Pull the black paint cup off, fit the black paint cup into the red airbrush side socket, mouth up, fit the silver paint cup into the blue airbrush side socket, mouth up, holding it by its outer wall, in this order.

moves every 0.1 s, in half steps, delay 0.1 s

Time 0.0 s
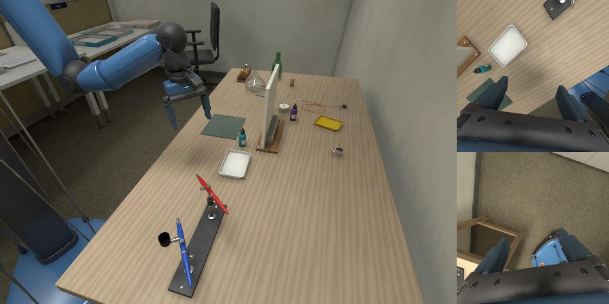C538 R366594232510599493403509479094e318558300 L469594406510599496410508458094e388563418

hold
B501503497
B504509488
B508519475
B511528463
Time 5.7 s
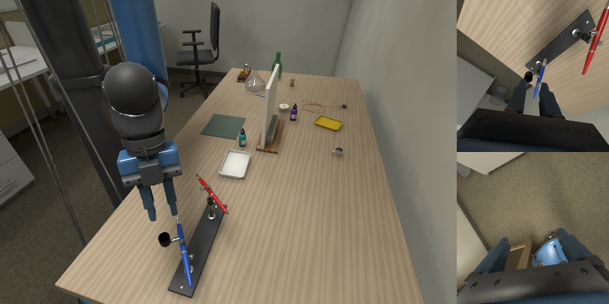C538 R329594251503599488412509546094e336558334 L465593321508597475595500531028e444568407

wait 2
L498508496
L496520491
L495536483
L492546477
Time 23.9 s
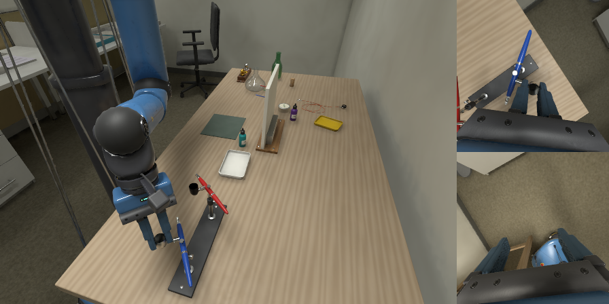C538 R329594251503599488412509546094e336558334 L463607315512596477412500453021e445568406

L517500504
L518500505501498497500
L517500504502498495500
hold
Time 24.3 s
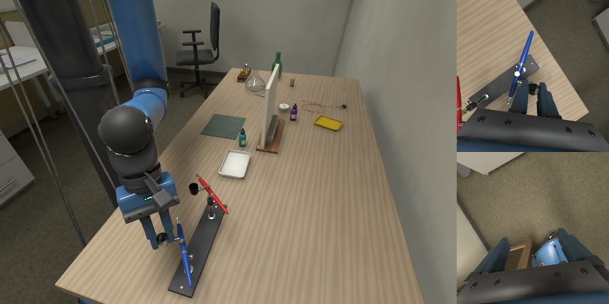C538 R329595251504599488412509546094e336558334 L464607315511597477412499453021e445568406

L505500502
L502500499499500498500
L497500499
L495500498500500500500
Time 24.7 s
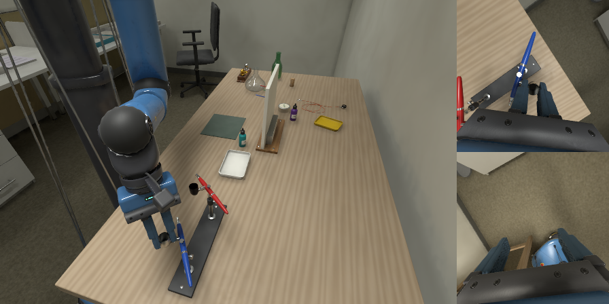C538 R329595251504599488412509546094e336558334 L464607316513597477412501453021e445568406

L495500498
hold
hold
L497500499
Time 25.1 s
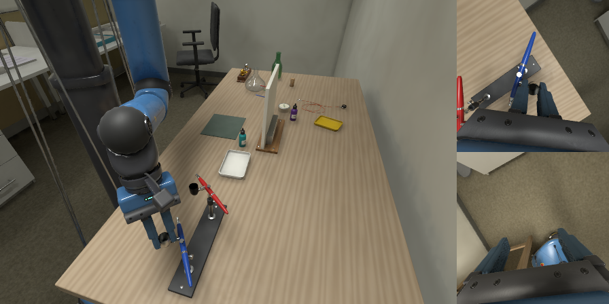C538 R330594251503599488412508546094e336558334 L464607316513597477412501453021e445568406

L500500500500500500512
hold
hold
hold
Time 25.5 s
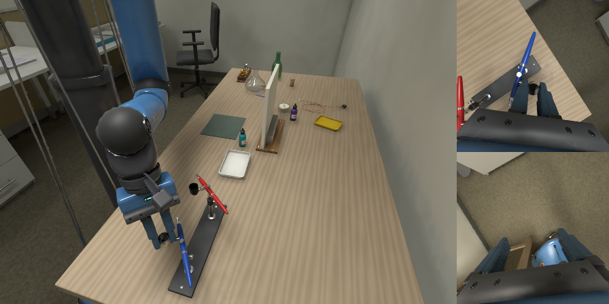C538 R329594251503599488412509546094e336558334 L464607316514596478412502453021e445568406

hold
L500498500
hold
L499490503
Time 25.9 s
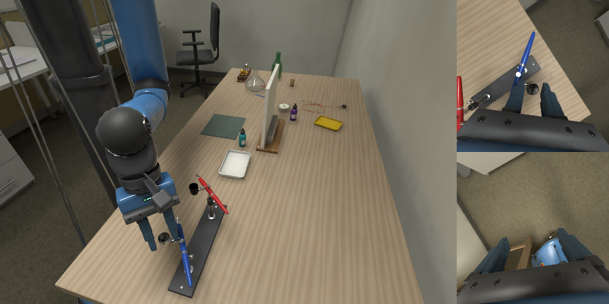C538 R329594251503599488412509546094e336558334 L464607315514597478412501453033e445568406

L498482505
L496470511498500501500
L494460516493500499500
L492450521475502498500
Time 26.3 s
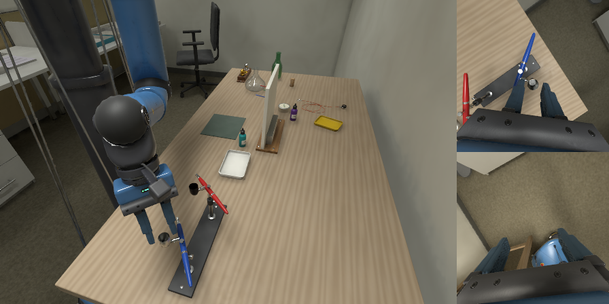C538 R329594251503599488412509546094e336558334 L464603317513596477412501453033e445568406

L492442526457504497500
L491438528446504497500
L491440528442502497500
L491446528448502497500
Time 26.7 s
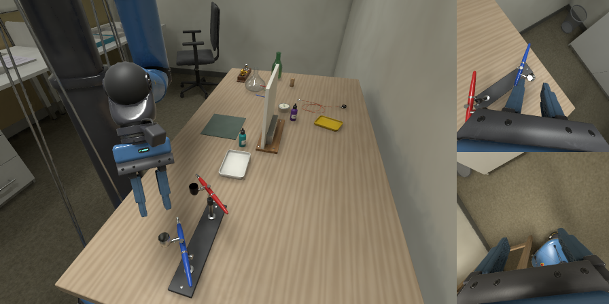C538 R329594251503599488412509546094e336558334 L462589322515583446411488457033e442565426

L492454527459502496527
L494468520472502497500
L497480512484502498500
L498490505
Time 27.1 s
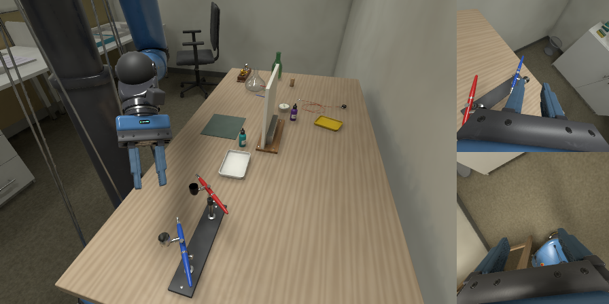C538 R329594251503599488412509546094e336558334 L460581328516566426410479462040e438556448

L499496503
hold
hold
hold
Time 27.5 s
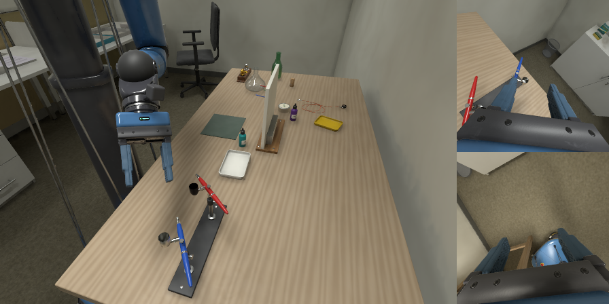C538 R329594251503599488412509546094e336558334 L460580328516565425410479463060e437555450

hold
hold
hold
hold
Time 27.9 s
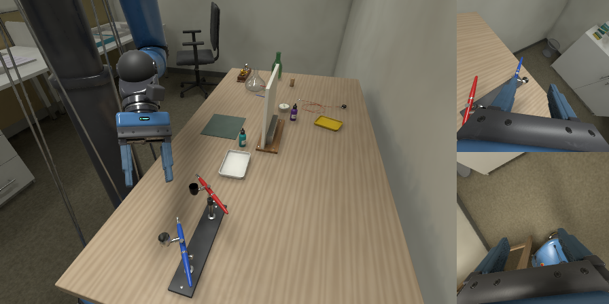C538 R329594251503599488412509546094e336558334 L460580328516565425410479463060e437555450

hold
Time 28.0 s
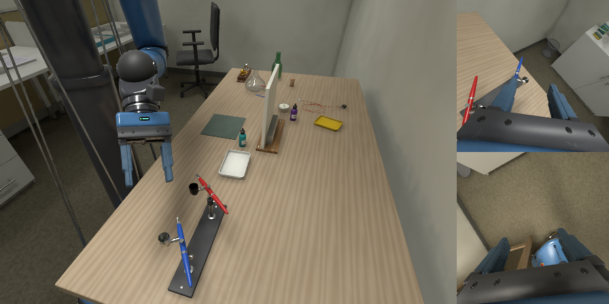C538 R329594251503599488412509546094e336558334 L460580328516565425410479463060e437555450

hold
L500500500
done
